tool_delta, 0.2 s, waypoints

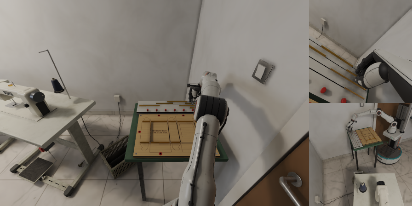R 311 612 868, -1 100 -2, 0 2 100, 7, tips 21 52 177, 33 80 178, 9 80 178, -14 57 94, -30 56 85. Base. Head -23 36. Camera 1473, 0 59 81, 100 0 0

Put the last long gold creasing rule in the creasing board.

R499501510499500500499t500500500i500499500l500500499 B500500500
